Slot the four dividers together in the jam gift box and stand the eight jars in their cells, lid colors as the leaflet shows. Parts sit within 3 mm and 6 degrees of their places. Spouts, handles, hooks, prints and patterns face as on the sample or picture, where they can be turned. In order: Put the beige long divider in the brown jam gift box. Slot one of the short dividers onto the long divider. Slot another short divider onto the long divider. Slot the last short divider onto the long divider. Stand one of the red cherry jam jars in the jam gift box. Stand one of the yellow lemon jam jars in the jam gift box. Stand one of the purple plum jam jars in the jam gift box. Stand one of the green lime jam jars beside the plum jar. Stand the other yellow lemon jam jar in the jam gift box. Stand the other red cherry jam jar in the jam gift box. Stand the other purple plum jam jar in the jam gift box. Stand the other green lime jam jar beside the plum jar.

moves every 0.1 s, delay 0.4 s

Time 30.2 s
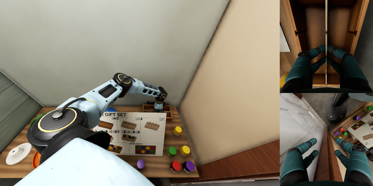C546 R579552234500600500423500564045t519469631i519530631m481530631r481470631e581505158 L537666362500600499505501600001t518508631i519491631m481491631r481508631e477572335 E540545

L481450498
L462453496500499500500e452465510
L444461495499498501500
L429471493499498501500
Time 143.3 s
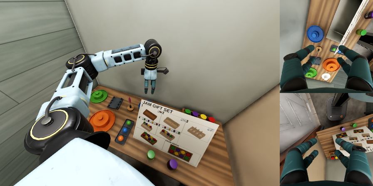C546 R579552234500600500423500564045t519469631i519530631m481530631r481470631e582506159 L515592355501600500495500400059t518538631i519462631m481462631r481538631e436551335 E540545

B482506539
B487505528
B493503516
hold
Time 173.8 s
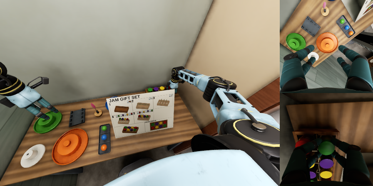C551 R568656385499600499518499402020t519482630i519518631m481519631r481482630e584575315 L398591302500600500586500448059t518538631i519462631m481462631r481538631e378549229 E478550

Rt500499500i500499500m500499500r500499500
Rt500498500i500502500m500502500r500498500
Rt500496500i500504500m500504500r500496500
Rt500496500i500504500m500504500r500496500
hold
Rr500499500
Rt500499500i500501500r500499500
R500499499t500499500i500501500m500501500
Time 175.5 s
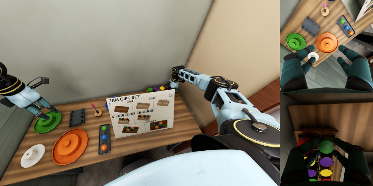C551 R568653384500600499518499402043t519470631i519529631m481529631r481471631e586572315 L398591302500600500586500448059t518538631i519462631m481462631r481538631e378549228 E478550

R500445499
R500454499
R500468499
R500482499
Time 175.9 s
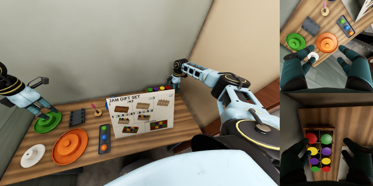C551 R568637385500600500518500402088t519448631i519552631m481552631r481448631e592566313 L398591302500600500586500448059t518538631i519462631m481462631r481538631e378549228 E478550

hold
hold
hold
hold
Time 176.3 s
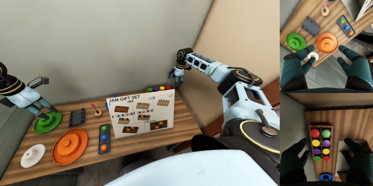C551 R568622385500600500518500402089t519447631i519553631m481553631r481447631e594562313 L398591302500600500586500448059t518538631i519462631m481462631r481538631e378549229 E478550

hold
hold
hold
hold
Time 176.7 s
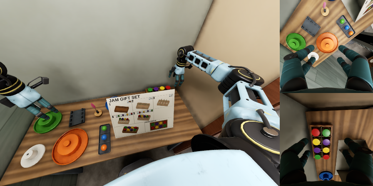C551 R568621385499600499518499402089t519447631i519553631m481553631r481447631e594562313 L398591302500600500586500448059t518538631i519462631m481462631r481538631e378549228 E478550

hold
hold
hold
hold
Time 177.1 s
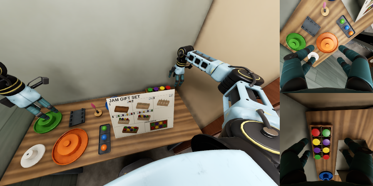C551 R568621385500600499518499402089t519447631i519553631m481553631r481447631e594562313 L398591302500600500586500448059t518538631i519462631m481462631r481538631e378549228 E478550

hold
hold
hold
hold
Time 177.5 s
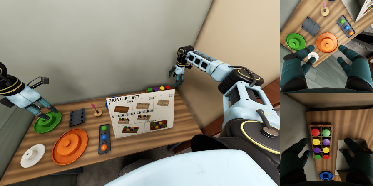C551 R568621385500600499518499402089t519447631i519553631m481553631r481447631e594562313 L398591302500600500586500448059t518538631i519462631m481462631r481538631e378549228 E478550

done
